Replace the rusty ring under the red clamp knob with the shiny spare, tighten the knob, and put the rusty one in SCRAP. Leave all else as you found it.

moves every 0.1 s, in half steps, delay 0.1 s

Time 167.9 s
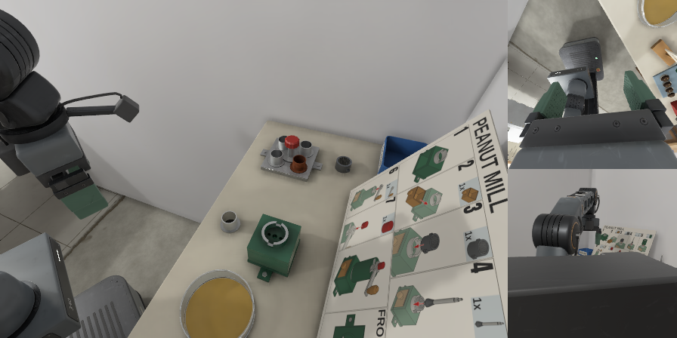C546 R432576315500600500560499420094e354557304

hold
B503500504
B512500514
B525501528
B536501541
R501500504 B546502551
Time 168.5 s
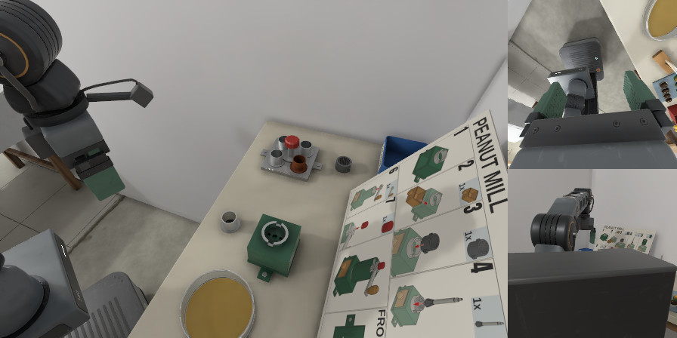C546 R438576329501600500566499425094e361557312

B553503560
B559504567
B563504569
B564504568
B563504568
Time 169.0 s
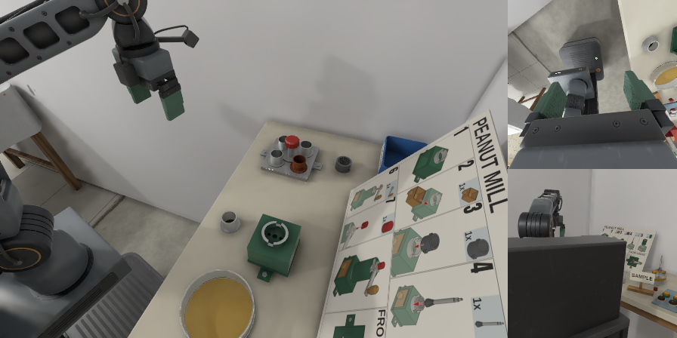C546 R448576379501600500583499444094e378557342

R498500501 B558504564
B552503557
B543502546
B533501535
R501500497 B521501523
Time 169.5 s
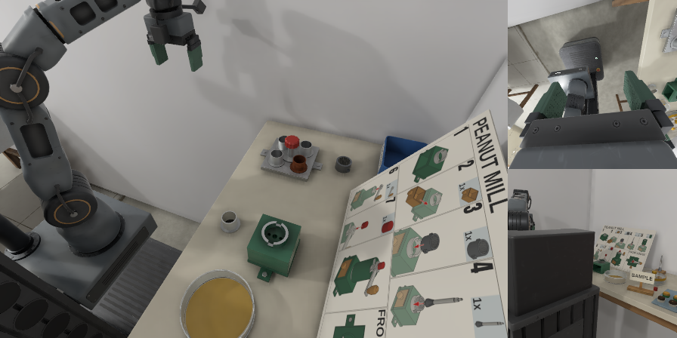C546 R448576418501600500592499461094e386557366

B510501511
R501500497 B503501500
B501501492
B503501485
B505500478
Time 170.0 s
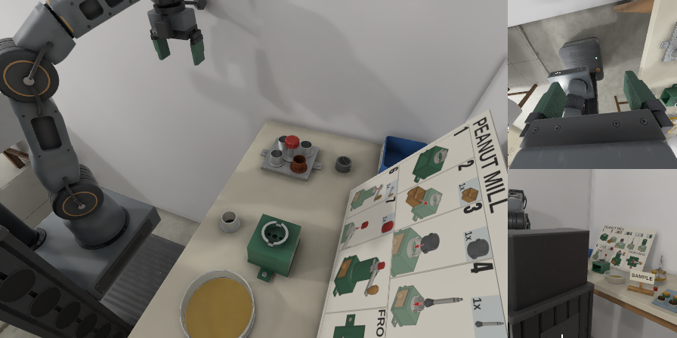C546 R449576422501600500593499462094e388557372

B507500471
R502500499 B508500465
B510500459
B511500453
R500500500 B513500446
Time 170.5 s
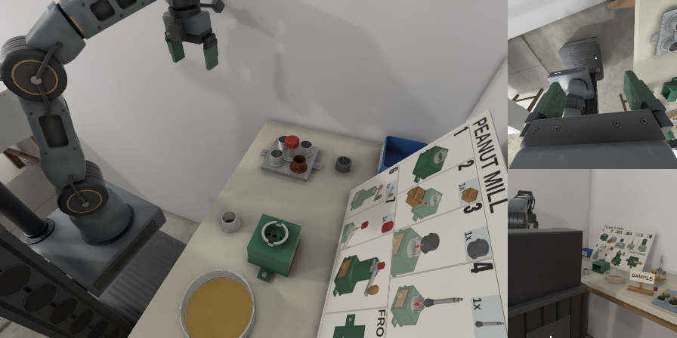C546 R459576416501600500587499451094e392557374

B514500441
B515500435
B516499431
B517499427
B518499423
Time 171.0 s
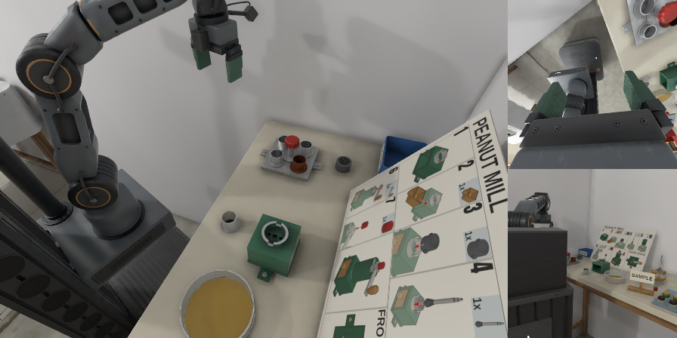C546 R476576400501600500573499432094e400557375

B518499420
R499500498 B519499417
B520499416
B521498414
B521498411
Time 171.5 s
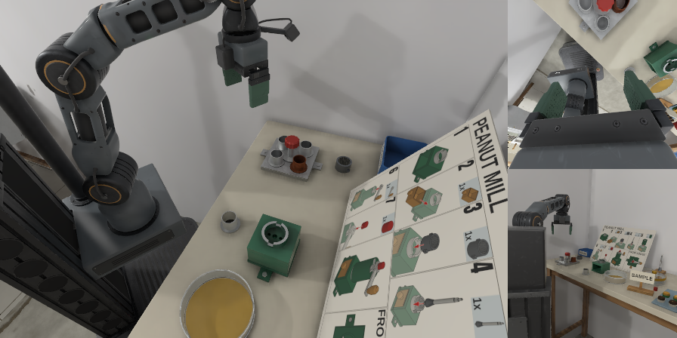C546 R492576376500600499550499414094e412557374

B520498413
B520498414
B520498415
B520498415
B519498418
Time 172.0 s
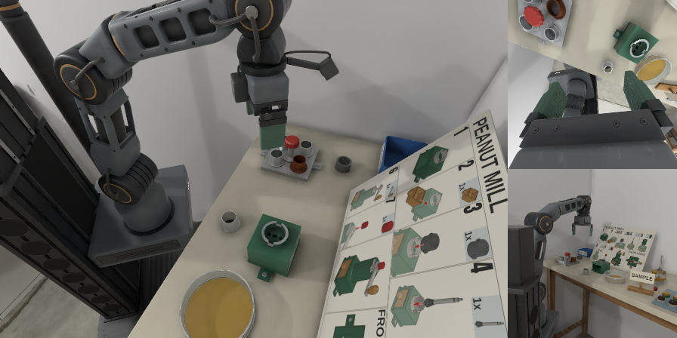C546 R500576345500600499520499402094e423557369

B519498420
B519498424
B518498428
B516498432
B515498438
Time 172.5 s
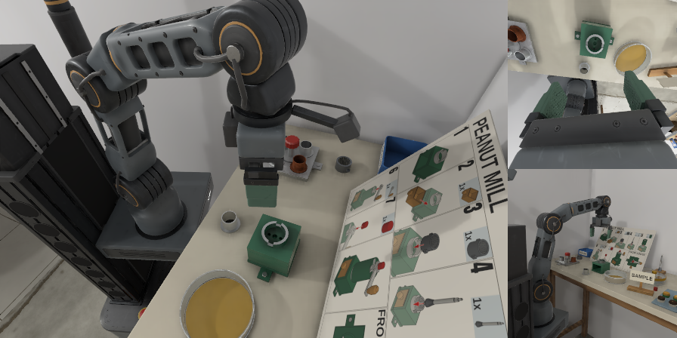C546 R498576317500600499491499400094e432557362

B514499444
B513499448
B511499453
B510499458
R503500501 B509499465
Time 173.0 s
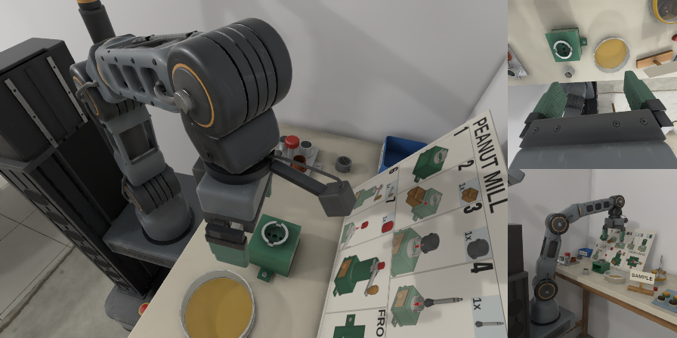C546 R492576297500600499471499404094e437557355

B507499471
B505499477
B504499483
B503499490
hold
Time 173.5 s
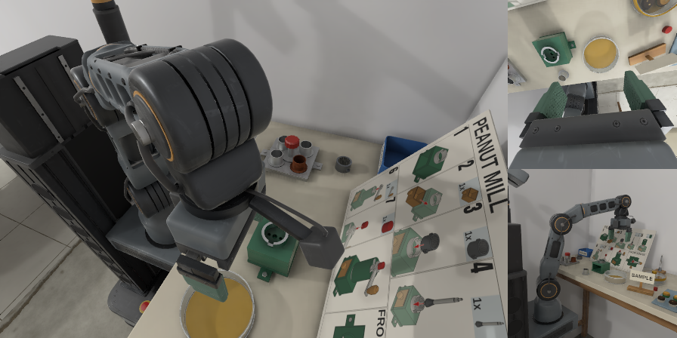C546 R488576289500600499462499408094e439557350

hold
hold
R501500504500502500460 B500500500
R507500521500512500460
R513500542500524500460
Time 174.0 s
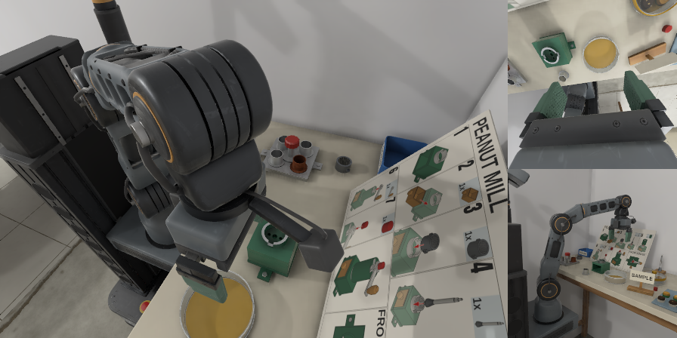C546 R489576290500600499460499408094e439557351

R523498572500534500500
R531498595500542500465
R535498609500546500500
R535500609502546499500
R535500610502546499500
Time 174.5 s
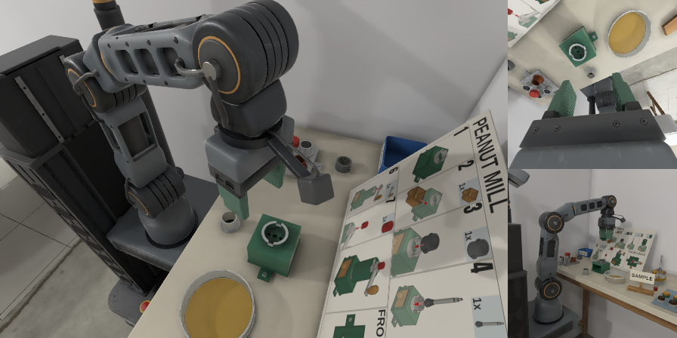C546 R497576316500600499427499432052e432556361

R536500612502546499500
R536500612502546499500
R535502610502546499500
R536506612502548499500
R535510610502546499500
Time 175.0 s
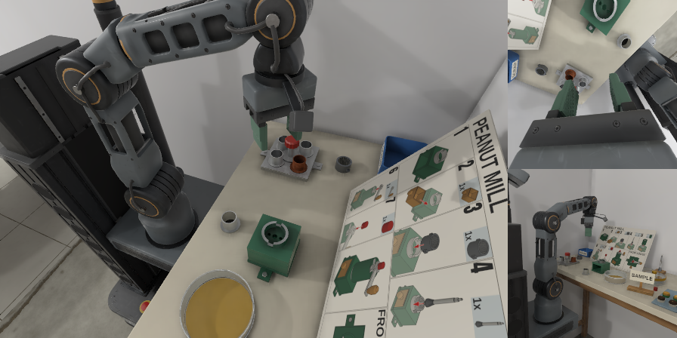C546 R506576344500600499406500466052e429556362

R535518610502546499500
R535528609502546499500
R533542603503546501500
R530554593502546499500
R524570576500548500500
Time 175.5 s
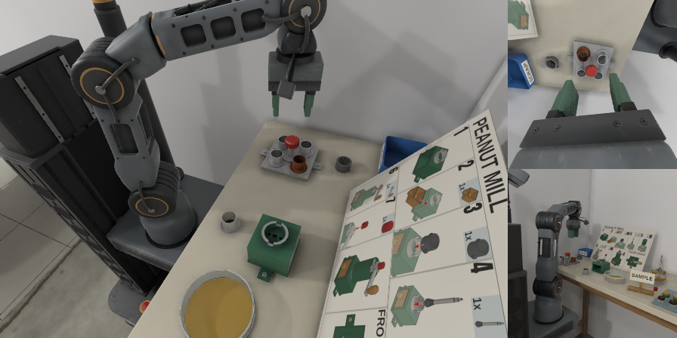C546 R515584373500600500400500510052e433556363

R518578555500546500500
R510572532502538499500
R504554511502528499500
R501538502502516499500
R503528501
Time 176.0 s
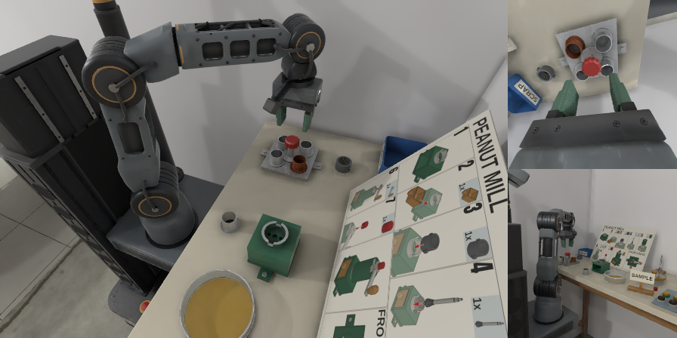C546 R518602383500600500410500543052e436556364

R500518500
R500512500500500500500
hold
R500502500
hold
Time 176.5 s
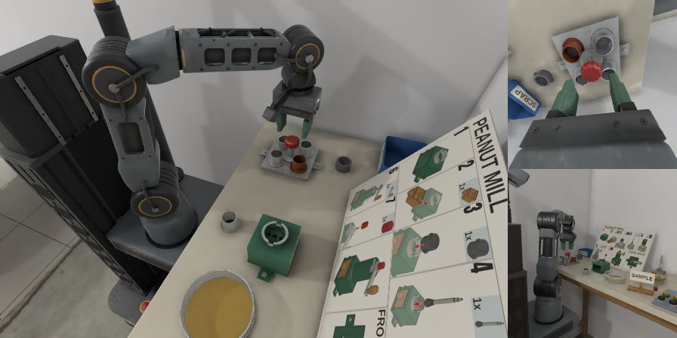C546 R518606383500600500410500544052e436556364

hold
R498508494500502500500
R496518489
R497540490500502500500
R497556497
R498548501
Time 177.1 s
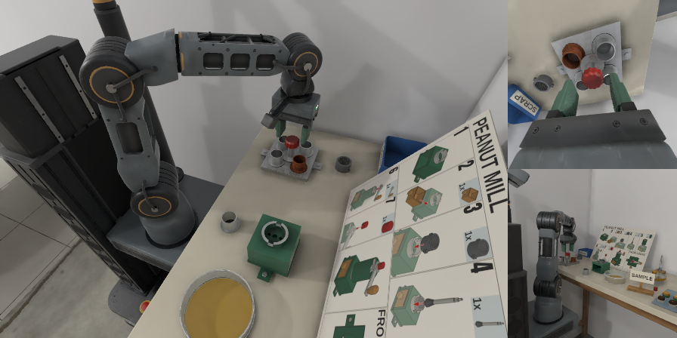C546 R518612382500600500411500545052e436556363

R500528500
R500514500
R500506500
R500502500
hold
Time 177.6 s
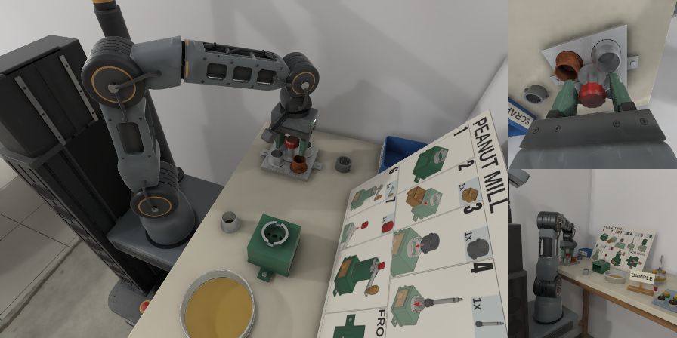C546 R518618382500600500411500545052e436556364

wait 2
R500500500500500500476
hold
R500500500500498500500
R500500500500496500500
R500500500500484500500
R500500500500466500500
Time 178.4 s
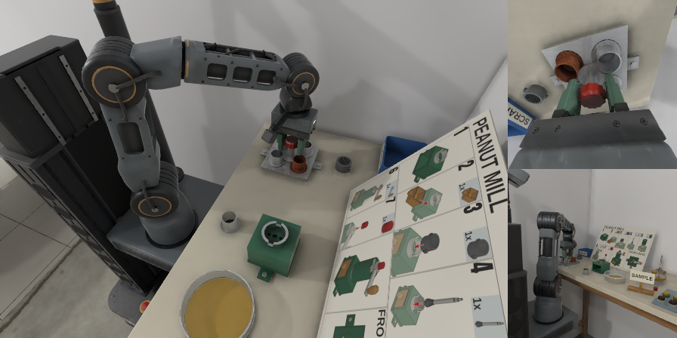C546 R518618382500600500410500544036e436556364

R500500500500434500500
R500498500500406500491
R500498500502392499500
R500498500502388499500
R500498500502390499500
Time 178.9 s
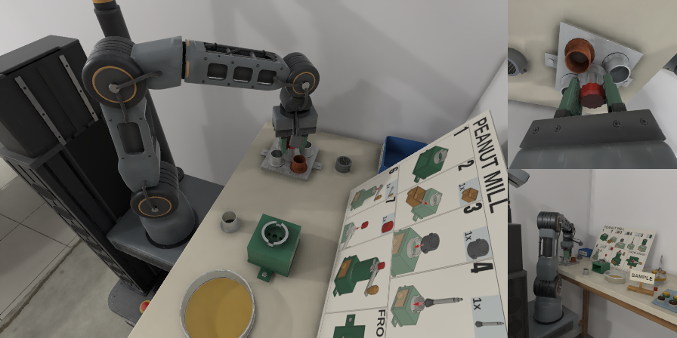C546 R518618382500600500403500477036e436556364

R500498500502388499500
R500498500502388499500
R500498500502390499500
R500498500502388499500
R500498500502390499500
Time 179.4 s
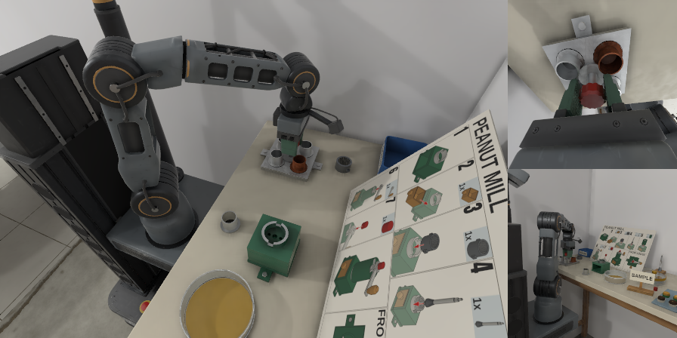C546 R518618382500600499482499402036e436556364

R499498498504390499500
R499498498504388499500
R499498498503388501500
R499498498503390501500
R499498498503390501500
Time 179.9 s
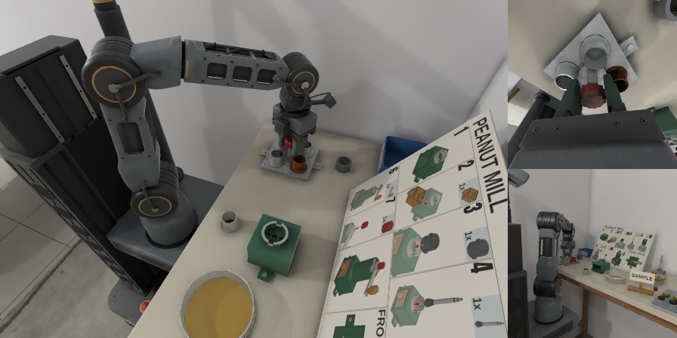C546 R518618382500600499570499429036e436556364

R499498498503388501500
R499498498500388500500
R499498498500390500500
R499498498500390500500
R499498498500388500500
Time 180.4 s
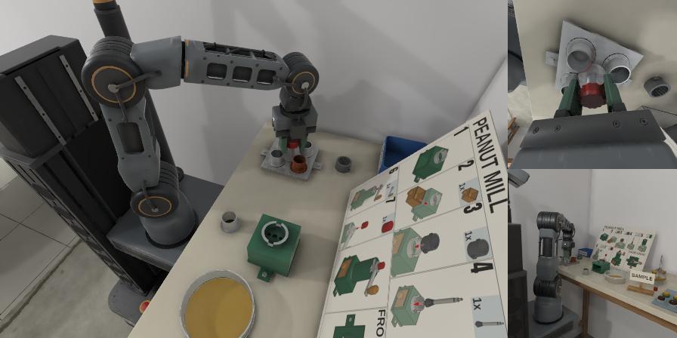C546 R518618382500600500597500525036e436556364

R499498498500388500500
R499498498502388499500
R499498498502388499500
R499500498502396499500
R499500498502436499500
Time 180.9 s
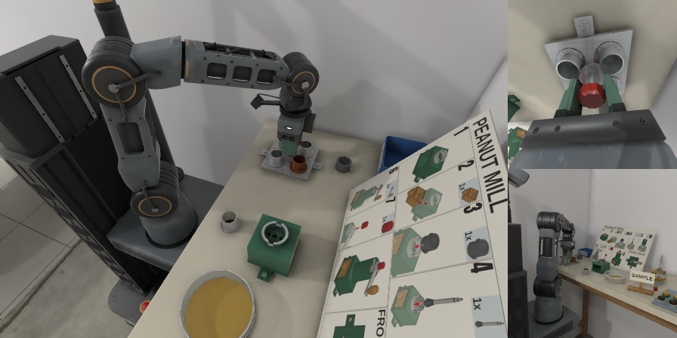C546 R518618382500600500525500597036e436556364

hold
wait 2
R500500500502500499510
R500500500502502499509
R500500500502510499500
R500500500502526499500
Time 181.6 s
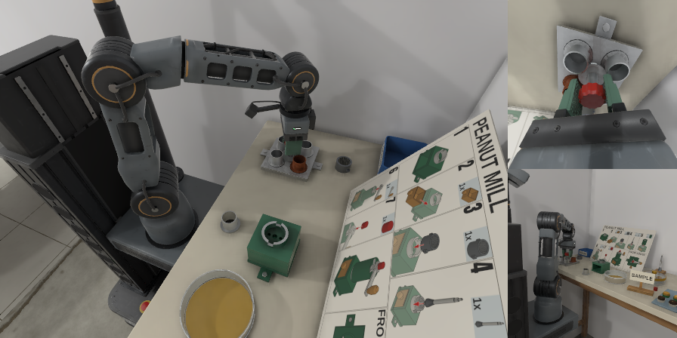C546 R518618382500600499497501600036e436556364

R499500498500564500500
R500500500501598502500
R500500500500612500500
R500500500500616500500
R500498500500618500500
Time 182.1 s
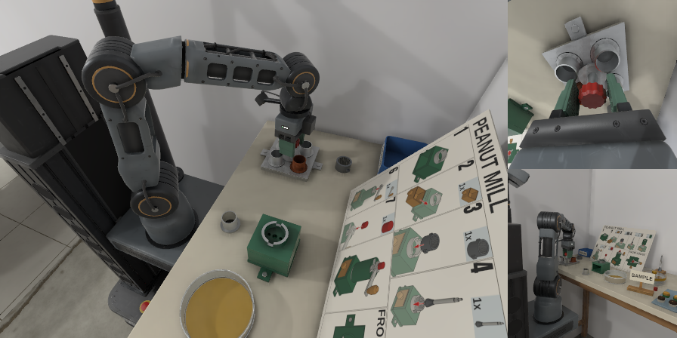C546 R518618382500600500568500573045e436556364

R502498499500618500500
R500500500500618500500
R500500500501618502500
R500500500499618503500
R500500500498618501500
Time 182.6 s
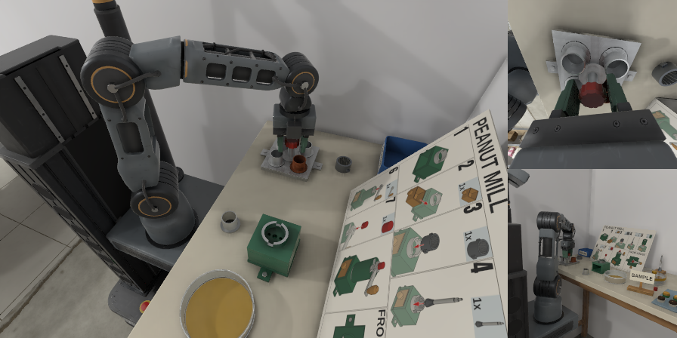C546 R518618382500600501598500481045e436556364

R500500500500618500500
R500500500500618500500
R500500500501618502500
R500500500501618502500
R499500498498618501500
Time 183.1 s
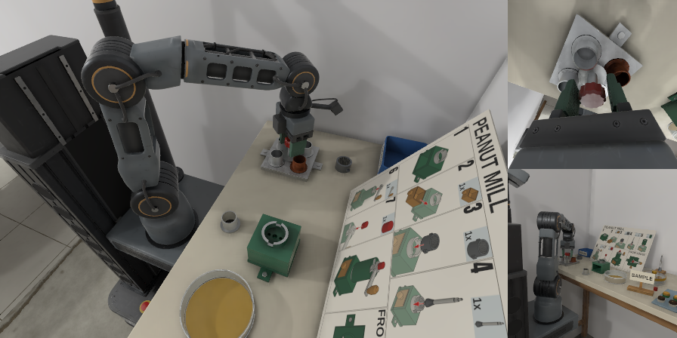C546 R518618382500600500525500403045e436556364

R500500500498616501500
R500500500500618500500
R500500500500618500500
R500500500500618500500
R500500500500616500500
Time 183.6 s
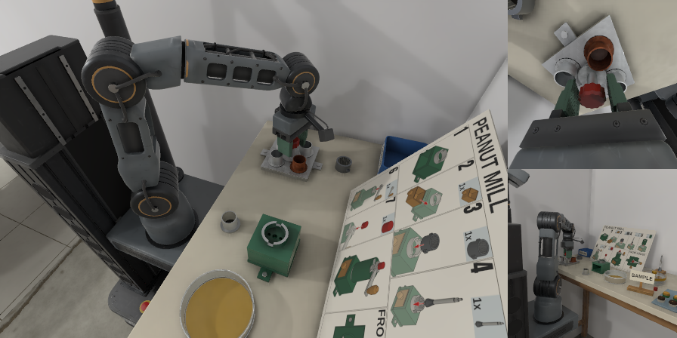C546 R518618382500600500423500436045e436556364

R500500500500616500500
R500500500501618502500
R500500500501618502500
R500500500498618501500
R500498500498618501500
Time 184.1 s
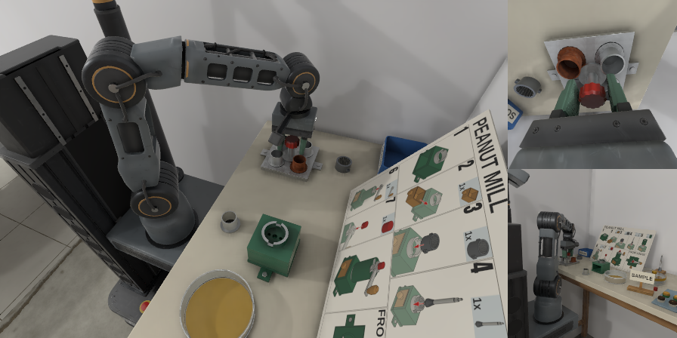C546 R518618382500600501408500540045e436556364

R500500500500608500500
R499500498500568500500
hold
hold
hold
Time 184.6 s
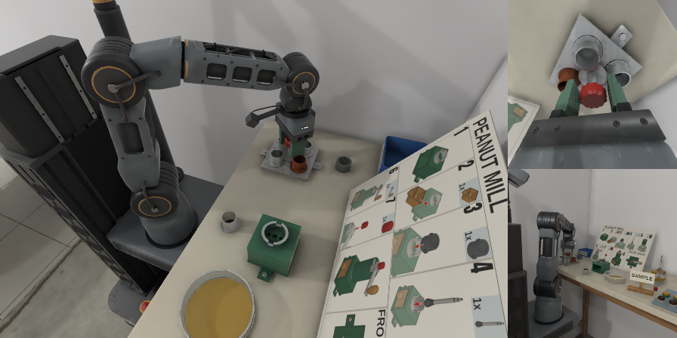C546 R518618382500600500461500592045e436556364

R500500500500500500483
R500500500500498500500
R500500500500490500500
R500500500500476500500
R500500500500440500500
R500500500500408500500
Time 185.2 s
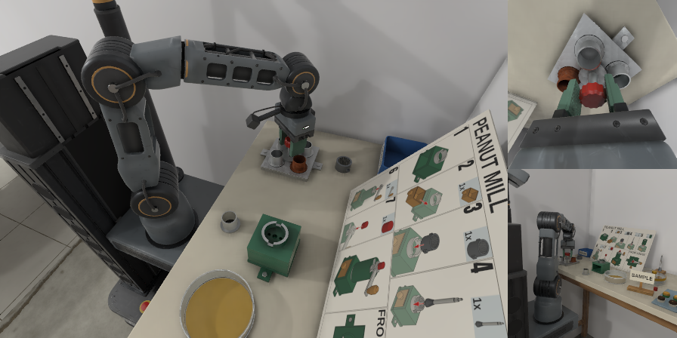C546 R518618382500600500453500588036e436556364

R500500500500394500500
R500500500502390499500
R500500500502388499500
R500500500502388499500
R500500500502390499500
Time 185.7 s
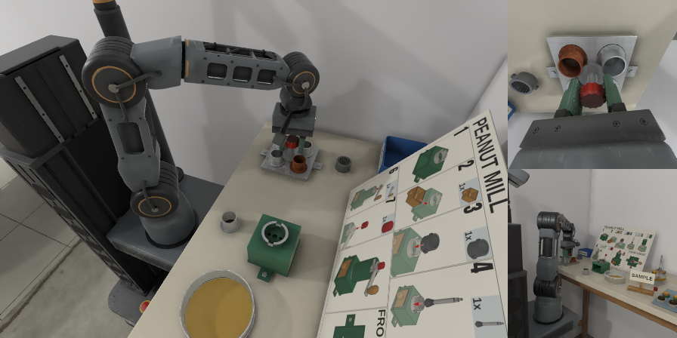C546 R518618382500600500400500500036e436556364

R500500500502392499500
R500500500502390499500
R500500500502390499500
R500500500502390499500
R500500500502388499500
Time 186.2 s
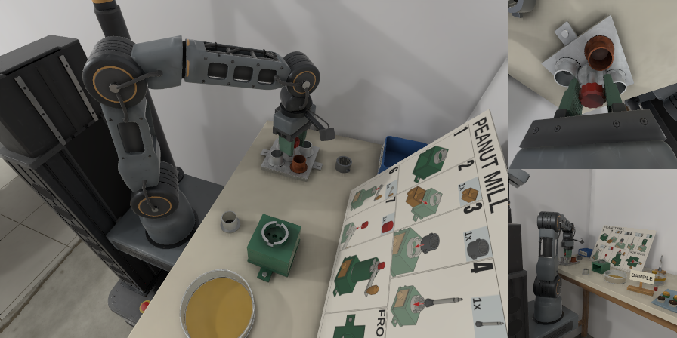C546 R518618382499600499449499414036e436556364

R500500500502388499500
R499500498504392499500
R499500498504392499500
R499500498502388499500
R499500498502390499500
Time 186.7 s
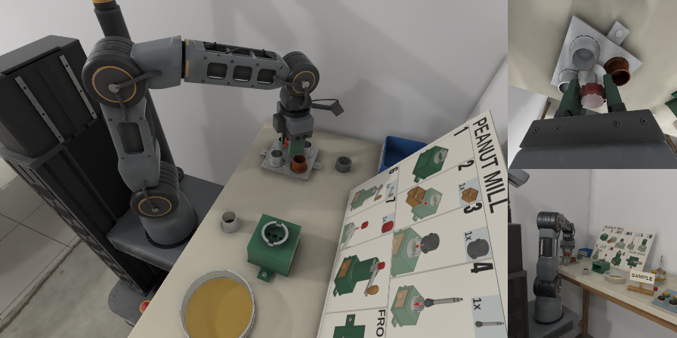C546 R518618382500600500541500409036e436556364

R499500498502390499500
R499500498500390500500
R499500498500390500500
R499500498500390500500
R499500498500398500500
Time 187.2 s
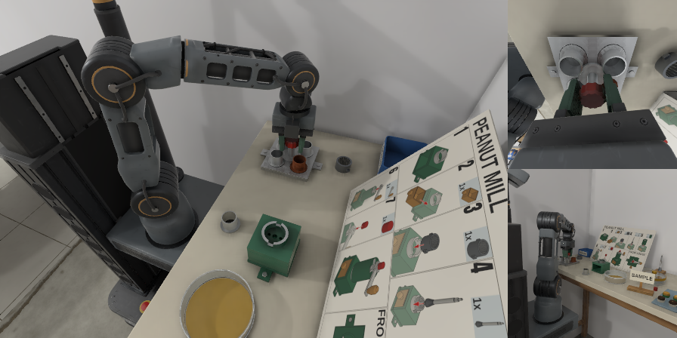C546 R518618382500600500599500490036e436556364

R499500498500436500500
R499500498500478500500
hold
hold
R499500498500502500511
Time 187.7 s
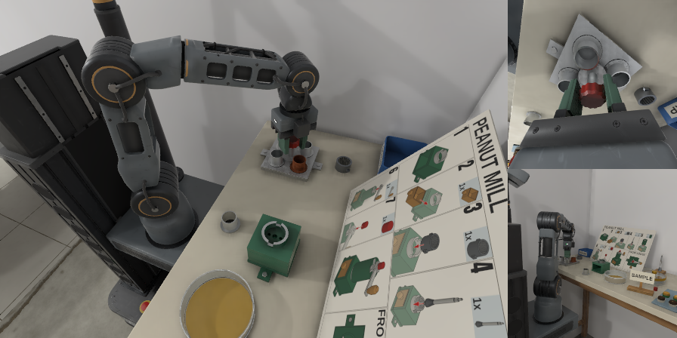C546 R518618382500600500592500538036e436556364

hold
hold
hold
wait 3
R504500492
R508500485
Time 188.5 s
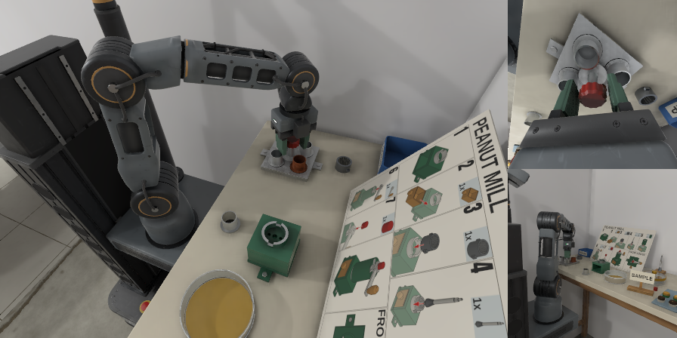C546 R518618382500600500593500538047e436556364

R510500474
R512500467
R512504467
R512508473
R508514480
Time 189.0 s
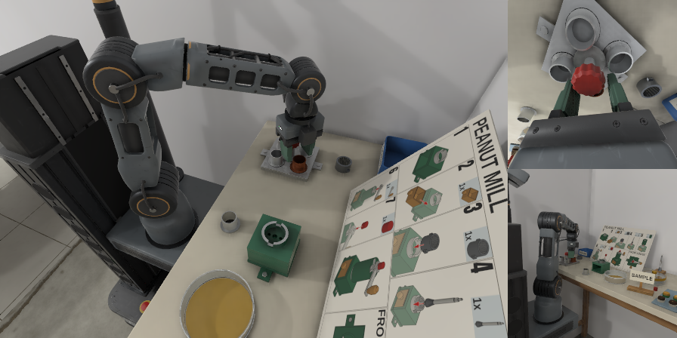C546 R520618375500600500593500538047e438556363

R503520491
R501522496
R499520498
R500512500
R500506500
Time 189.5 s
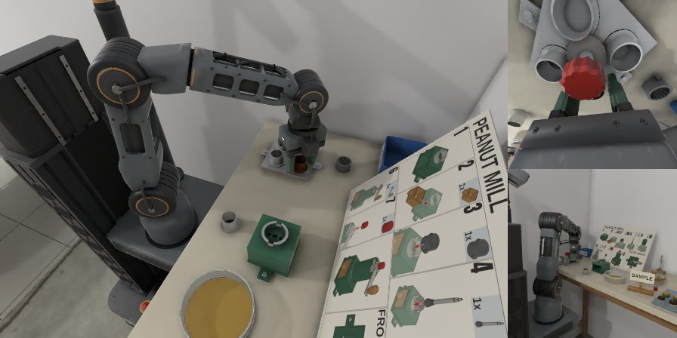C546 R522624372500600500593500538047e439556363

hold
hold
hold
R500500500500500500478
hold
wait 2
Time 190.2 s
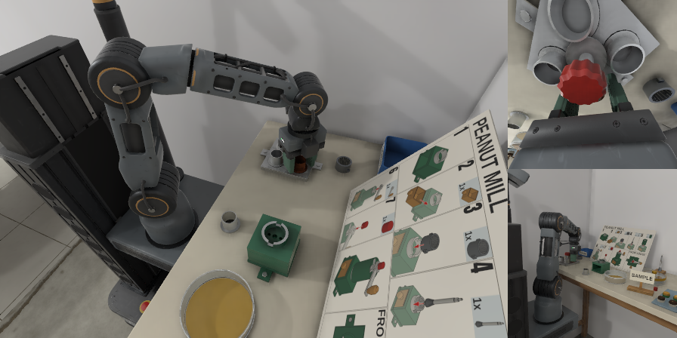C546 R522624372500600500593500538045e439556363

hold
hold
R500500500497500499500
R499498503491500497500
R499496503484500495500
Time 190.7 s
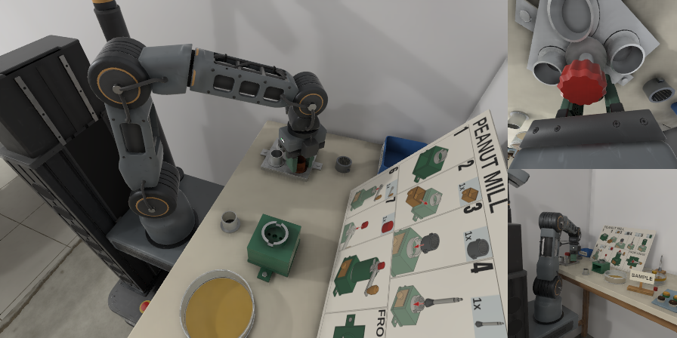C546 R522624372500600499593500538032e439556363

R500494500480500492500
R501496497485500492500
R502496493
R503496491
R505494490498500501500
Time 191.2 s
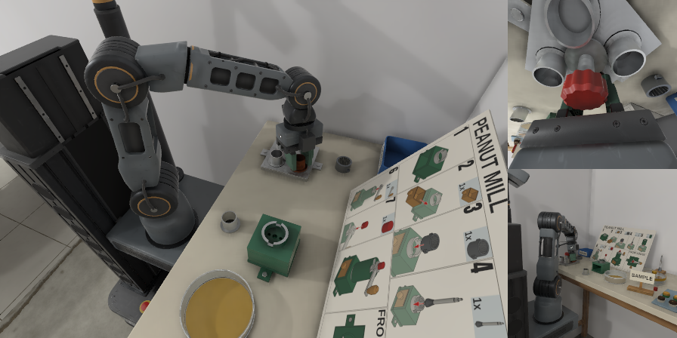C546 R522623372506599486593500538032e437556364

R504488492
R503478495
R498470488503500501500
R497468470507500502500
R496476440511500503500
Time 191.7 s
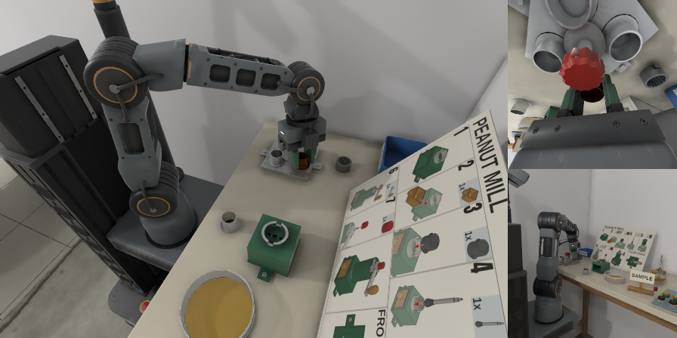C546 R522618368505599487593500538032e437556363

R493492412516500505500
R493514418515500508500
R494534449512500505500
R496542480507500502500
R498538492
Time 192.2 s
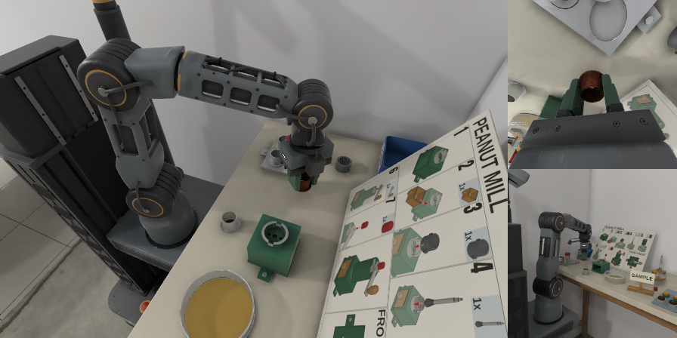C546 R521619351501600499593500538032e437556361

R499528498
R500520500
R501512502
R500506500
R500502500
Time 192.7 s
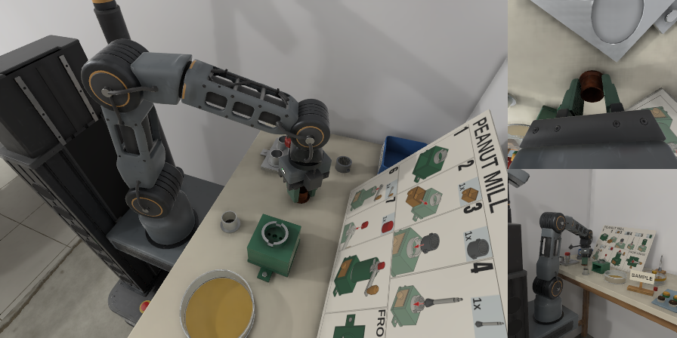C546 R521627351500600500593500538032e439556361

R500502500
hold
hold
R500502500501500502520
hold
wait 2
